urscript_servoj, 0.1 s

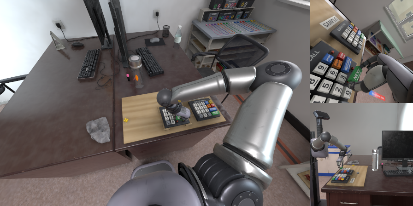R joints 127 46 43 131 99 97 1, 335 -209 74, 0 0 -100, -32 -95 0, 28, tips 13 9 105, 13 63 105, 6 37 54, -9 35 49. Torso joints 670. Base. Camera 121 -18 572, 56 -13 -82, -22 -97 0
servoj([2.2198, 0.8056, 0.7452, 2.2873, 1.7250, 1.6993, 0.0171])
rq_move(165)
set_thumb([0.013, 0.009, 0.105])
set_index([0.013, 0.063, 0.105])
set_middle([0.006, 0.037, 0.054])
set_ring([-0.009, 0.035, 0.049])
set_torso([0.670])
set_base([0.000, 0.000, 0.0000])

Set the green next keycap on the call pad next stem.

servoj([2.2855, 0.9080, 0.6439, 2.4104, 1.4713, 1.6863, -0.2255])
rq_move(211)
set_thumb([0.013, 0.016, 0.104])
set_index([0.014, 0.056, 0.104])
